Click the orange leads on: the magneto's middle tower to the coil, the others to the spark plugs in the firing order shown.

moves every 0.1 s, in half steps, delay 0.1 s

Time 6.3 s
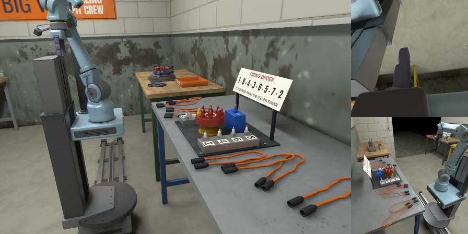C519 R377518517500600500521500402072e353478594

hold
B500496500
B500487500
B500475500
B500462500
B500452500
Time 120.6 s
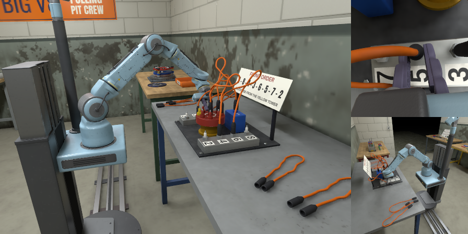C519 R542596546522571433405501470018e470513553

R500538502
R500522502
R500506500
R500500500
R500498502
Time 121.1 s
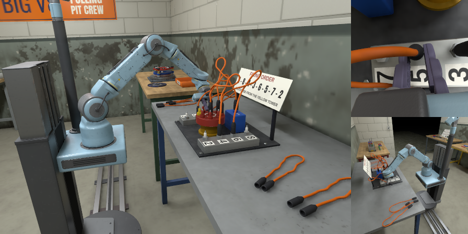C519 R542596546521571433405501470018e469513553

R500496502
hold
hold
R500500500500500500500
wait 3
R500500500500500500510
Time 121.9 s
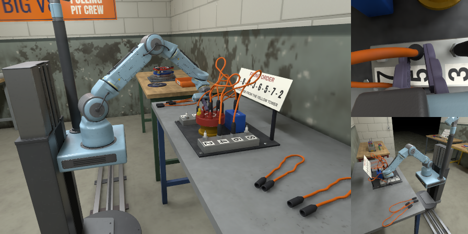C519 R542596546521572434405501470018e469512553

R500498500502500502507
hold
hold
hold
R502502502
R502494510502502502500
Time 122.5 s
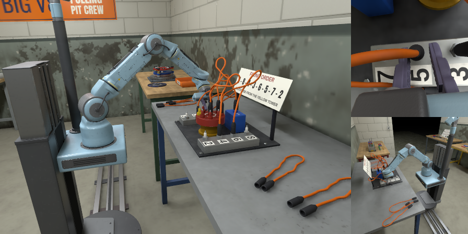C519 R542596546521572434405500470025e470512552

R496476525507500503500
R494464548514500508500
R503464577522500512500
R518476594531500517537
R527490601538498520500
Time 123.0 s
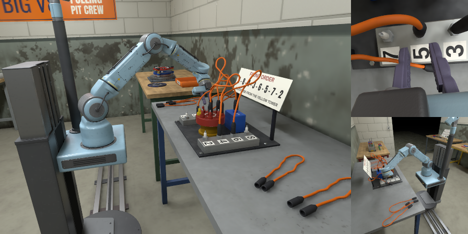C519 R543588563514584447405497470028e470513553

R531500596544498521500
R523502575546500522500
R513496555547500524500
R511492539547498524500
R512490522544498521500
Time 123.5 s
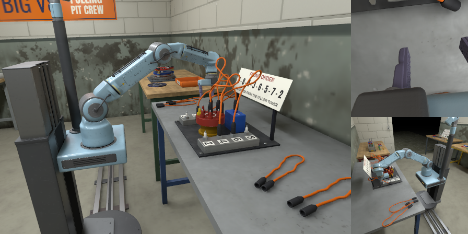C519 R549586582493599487407489466062e481525548

R514492500536500518500
R514496489524500512500
R509500492
R502498498502500502500
hold
